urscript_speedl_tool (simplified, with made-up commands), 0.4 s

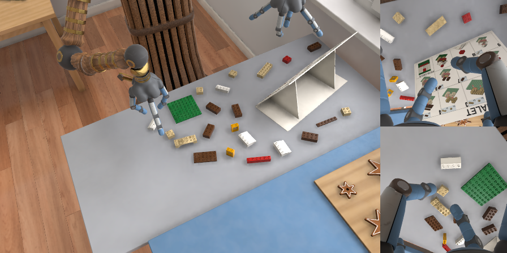R -255 1032 856, 0 100 0, 94 0 33, 44, tips 0 -32 179, 146 0 158, 0 32 179, -146 0 158. L 306 903 1137, 0 100 0, 50 0 87, 44, tips 0 32 178, 143 0 160, 0 -32 179, -146 0 158. Base. Camera 1197, -8 81 59, 100 9 0

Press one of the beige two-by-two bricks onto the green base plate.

right: speedl(in_tool([0.000, -0.001, 0.000, 0.00, 0.00, 0.00]), a=5)
right: rq_move(197)
right: set_thumb([0.000, 0.000, 0.000])
right: set_index([0.000, 0.000, 0.000])
right: set_middle([0.000, 0.000, 0.000])
right: set_ring([0.000, 0.000, 0.000])
left: speedl(in_tool([0.001, 0.000, -0.001, 0.00, 0.00, 0.00]), a=5)
left: rq_move(197)
left: set_thumb([0.000, 0.000, 0.000])
left: set_index([0.000, 0.000, 0.000])
left: set_middle([0.000, 0.000, 0.000])
left: set_ring([0.000, 0.000, 0.000])
set_base([0.160, -0.070, 0.215])
